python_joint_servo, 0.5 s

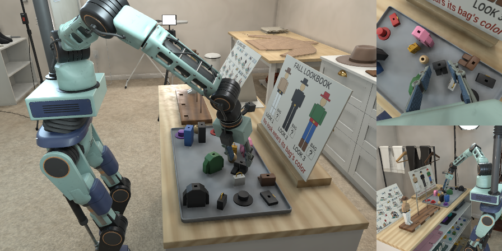R joints 62 65 40 80 -16 42 -79, 566 -269 66, 28 32 -91, 75 -66 0, 53. Torso joints 418. Base. Camera 319 -1039 586, 9 89 -45, 99 -11 -2
arm.servo_j([1.086, 1.141, 0.692, 1.405, -0.272, 0.737, -1.387])
arm.gripper.move(0.053)
torso.move(0.418)
base.move(0.000, 0.000, 0.000)

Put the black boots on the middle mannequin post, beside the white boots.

arm.servo_j([1.072, 1.198, 0.673, 1.382, -0.284, 0.703, -1.401])
arm.gripper.move(0.035)
